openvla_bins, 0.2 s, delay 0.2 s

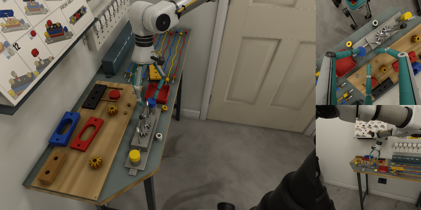R -50 -27 833, -3 84 54, -97 10 -21, 59, tips 0 -38 199, 32 17 199, -29 18 199. Base. Camera 663, -3 -69 -72

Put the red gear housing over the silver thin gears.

113 136 122 135 80 96 99 128 128 128 128 128 128 128 128 128 128 128 128
